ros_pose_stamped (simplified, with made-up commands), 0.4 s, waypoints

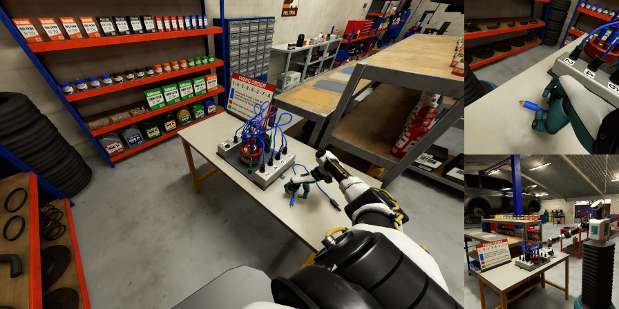R 301 -536 35, -22 34 -91, 83 56 0, 18, tips 17 24 106, 17 70 108, 6 44 74, -10 40 66, -22 39 60. Base. Head -30 42. Camera 64 -49 725, 64 -37 -67, -50 -87 0
pose: {position: {x: 0.3007, y: -0.5359, z: 0.0350}, orientation: {x: -0.459, y: -0.864, z: -0.099, w: 0.182}}
gripper: {position: 0.0182}
thumb: {thumb_x: 0.0173, thumb_y: 0.0237, thumb_z: 0.1060}
index: {index_x: 0.0169, index_y: 0.0703, index_z: 0.1078}
middle: {middle_x: 0.0064, middle_y: 0.0436, middle_z: 0.0742}
ring: {ring_x: -0.0100, ring_y: 0.0399, ring_z: 0.0661}
little: {little_x: -0.0216, little_y: 0.0393, little_z: 0.0600}
base: {forward: 0.0000, left: 0.0000, turn_left: 0.000}
head: {pan: -0.523, tilt: 0.735}

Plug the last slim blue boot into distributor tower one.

pose: {position: {x: 0.2900, y: -0.5195, z: -0.0005}, orientation: {x: -0.451, y: -0.868, z: -0.095, w: 0.184}}
gripper: {position: 0.0184}
thumb: {thumb_x: 0.0172, thumb_y: 0.0235, thumb_z: 0.1060}
index: {index_x: 0.0170, index_y: 0.0710, index_z: 0.1078}
middle: {middle_x: 0.0065, middle_y: 0.0437, middle_z: 0.0740}
ring: {ring_x: -0.0100, ring_y: 0.0398, ring_z: 0.0661}
little: {little_x: -0.0214, little_y: 0.0394, little_z: 0.0600}
base: {forward: 0.0000, left: -0.0002, turn_left: 0.000}
